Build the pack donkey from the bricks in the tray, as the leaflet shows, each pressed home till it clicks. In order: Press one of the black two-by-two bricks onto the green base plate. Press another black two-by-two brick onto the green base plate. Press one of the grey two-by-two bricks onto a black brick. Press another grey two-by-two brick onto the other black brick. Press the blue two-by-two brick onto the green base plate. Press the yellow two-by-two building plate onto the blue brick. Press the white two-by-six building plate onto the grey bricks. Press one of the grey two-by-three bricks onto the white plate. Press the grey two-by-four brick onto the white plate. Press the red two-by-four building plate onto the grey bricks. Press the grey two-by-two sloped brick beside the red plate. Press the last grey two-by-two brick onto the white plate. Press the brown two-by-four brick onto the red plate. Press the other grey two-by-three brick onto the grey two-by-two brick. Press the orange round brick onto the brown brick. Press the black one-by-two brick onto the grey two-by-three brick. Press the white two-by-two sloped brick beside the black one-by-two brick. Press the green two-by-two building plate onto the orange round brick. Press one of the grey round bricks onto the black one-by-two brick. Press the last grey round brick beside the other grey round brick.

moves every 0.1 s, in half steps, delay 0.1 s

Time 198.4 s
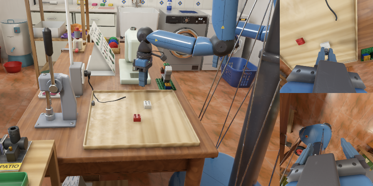C526 R623623604500600500574500568094e675557544 L509621523500600499537502593014e583563494

L575474606503474498500
L567474612503474498500
L559474617502474499500
L554474618502474499500
L553472619502474499500
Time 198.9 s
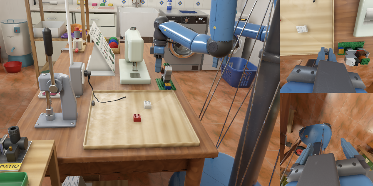C526 R623623604500600500574500568094e675557544 L528614552499600499513501599014e578564491

L551474613501476497500
L546478602501478497500
L533494572502484499500
L519510542502492499500
L510510518502496499500
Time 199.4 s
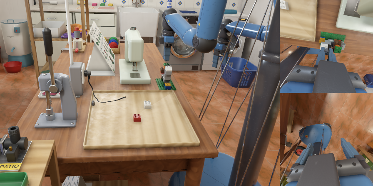C526 R623623604500600500574500568094e675557544 L540609580500600499493501600014e569564506

L503504505
hold
L500500500
L500502500
L499512503
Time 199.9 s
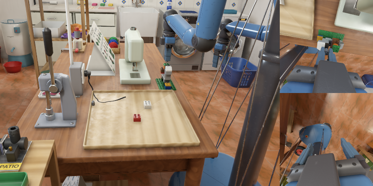C526 R623623604500600500574500568094e675557544 L541610582500600500491500600014e568564508

L499522503
L500522500
L500518500
L500514500
L500510500
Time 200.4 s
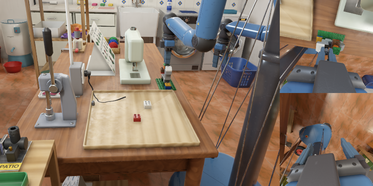C526 R623623604500600500574500568094e675557544 L541615582500600500491500600014e568564508

L500506500
hold
hold
L500504500
L500508500
L500508500
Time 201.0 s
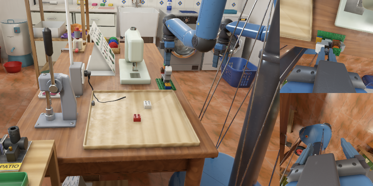C526 R623623604500600500574500568094e675557544 L541616582500600500491500600014e568564508

L500506500
hold
hold
L500502500
L500500500500500500510
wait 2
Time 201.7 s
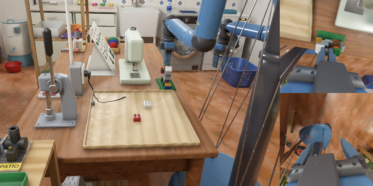C526 R623623604500600500574500568094e675557544 L541617582500600500491500600014e568564508

hold
hold
hold
L500494500
L500472500
L494452495502500499503
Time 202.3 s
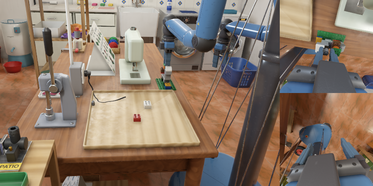C526 R623623604500600500574500568094e675557544 L541617582500600500491500600024e568564508

L464462472
L429484447
L406508431
L396524426
L394532423
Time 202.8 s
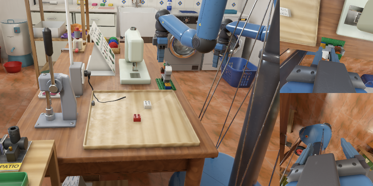C526 R623623604500600500574500568094e675557544 L528610573501600501491499600027e568564505

L394532423
L394532423
L394532423
L394532423
L395532422
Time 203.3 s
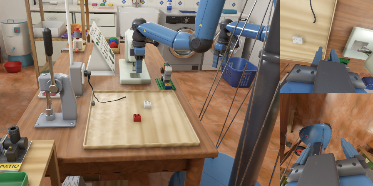C526 R623623604500600500574500568094e675557544 L499619552501600501491499600027e563564505

L394530423
L394530423
L394532423
L394532423499500503500
L399528427
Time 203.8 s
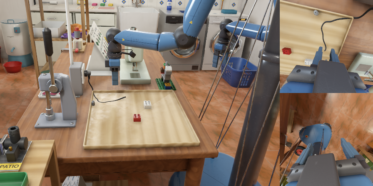C526 R623623604500600500574500568094e675557544 L470628531501600501491499600027e545560507

L409526434
L437528454
L466528475
L486518490
hold
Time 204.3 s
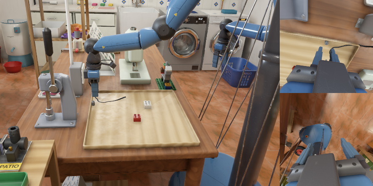C526 R623623604500600500574500568094e675557544 L450636517501600501491499600027e525551505

hold
hold
L498524501
L498546501498500501500
L498550501
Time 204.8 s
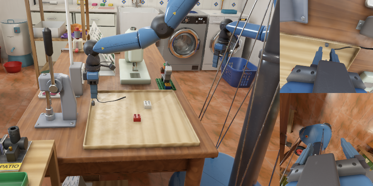C526 R623623604500600500574500568094e675557544 L450639517500600501491499600027e523550506

L498542501
L500522500
hold
L502500499
L502500499500500500479
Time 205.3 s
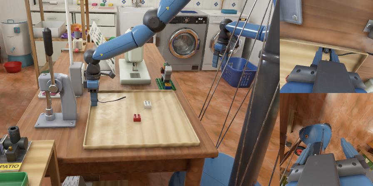C526 R623623604500600500574500568094e675557544 L449647517500600500491500600027e516545507

hold
hold
hold
hold
hold
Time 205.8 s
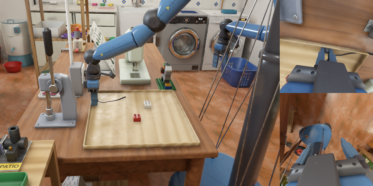C526 R623623604500600500574500568094e675557544 L449647517500600500491500600014e516545507

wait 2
L498474501
L503450505
L528442520
L553444534
L576450550
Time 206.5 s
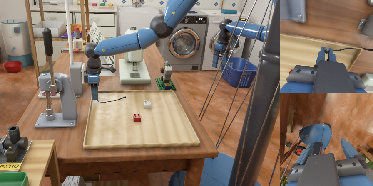C526 R623623604500600500574500568094e675557544 L451639518499600500491500600014e526552506

L592458563
L601464569
L605464571
L605464571
L605466571
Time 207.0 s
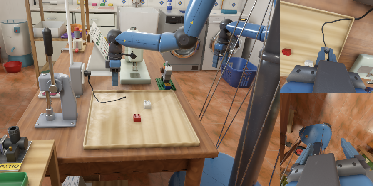C526 R623623604500600500574500568094e675557544 L476627535499600500491500600014e551562506

L605466571
L605464571
L605464571
L605464571
L605464571
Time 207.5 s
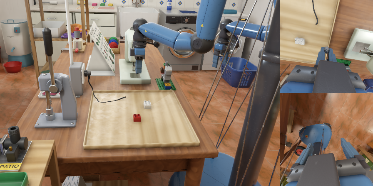C526 R623623604500600500574500568094e675557544 L504617554499600500491500600014e566564503

L605464571
L605464571
L605464571
L599472570
L593484565
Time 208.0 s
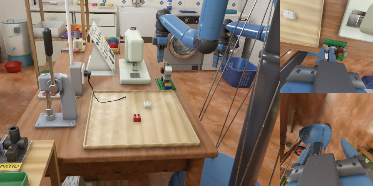C526 R623623604500600500574500568094e675557544 L530608571499600500491500600014e569564503

L569506547
L536528524
L513528508
L503514501
hold
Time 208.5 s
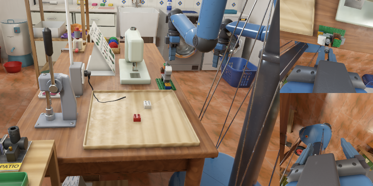C526 R623623604500600500574500568094e675557544 L547610583500600500491500600014e569564507

hold
L501502502
L501512502500502500500
L499524503
L497524499
